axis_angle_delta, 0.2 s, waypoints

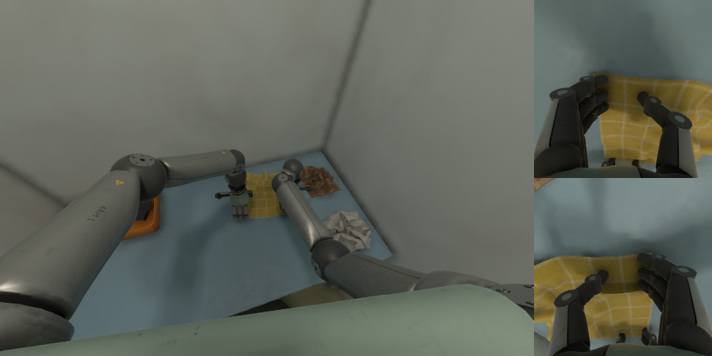R 573 -154 821, -1 2 -100, -100 6 1, 42, tips 0 -31 145, 23 29 146, 0 29 146, -23 29 147. L 572 50 818, -1 0 -100, 100 -8 -1, 42, tips 0 30 145, 23 -29 147, 0 -29 146, -23 -28 146. Base. Head -7 52. Camera 130 -9 1590, 61 -7 -79, -12 -99 0

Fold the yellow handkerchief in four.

right position: 0.0 0.0 -0.6; rotation: 0.21 0.58 -0.79 0.4; gripper: 4.2; thumb: 0.0 0.0 0.0; index: 0.0 0.0 0.0; middle: 0.0 0.0 0.0; ring: 0.0 -0.1 0.0
left position: -0.1 0.0 -0.2; rotation: 0.37 -0.38 0.85 0.3; gripper: 4.3; thumb: 0.0 0.2 0.1; index: 0.0 0.1 0.0; middle: 0.0 0.0 0.0; ring: 0.0 0.0 0.0
base: 0.0 0.0 0.0
head: 0.2 0.0
